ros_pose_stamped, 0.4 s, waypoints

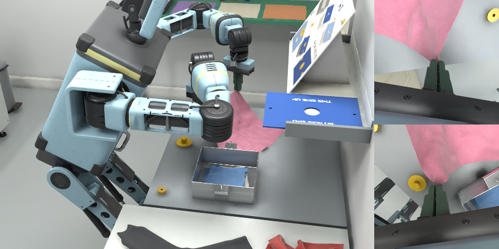R 332 31 130, 0 0 -100, 89 -45 0, 2. L 442 262 127, 0 0 -100, -90 43 0, 2. Base. Camera 498 -1455 1041, -13 84 -53, 99 13 -2
right_pose: {position: {x: 0.3320, y: 0.0307, z: 0.1299}, orientation: {x: -0.851, y: -0.525, z: -0.002, w: 0.000}}
right_gripper: {position: 0.0016}
left_pose: {position: {x: 0.4420, y: 0.2624, z: 0.1274}, orientation: {x: 0.534, y: -0.846, z: 0.000, w: 0.001}}
left_gripper: {position: 0.0018}
base: {forward: 0.0000, left: 0.0000, turn_left: 0.000}

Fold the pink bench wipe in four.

right_pose: {position: {x: 0.3370, y: 0.0213, z: 0.1648}, orientation: {x: -0.805, y: -0.593, z: 0.002, w: 0.001}}
right_gripper: {position: 0.0000}
left_pose: {position: {x: 0.4085, y: 0.2695, z: 0.1626}, orientation: {x: 0.599, y: -0.801, z: -0.004, w: 0.004}}
left_gripper: {position: 0.0052}
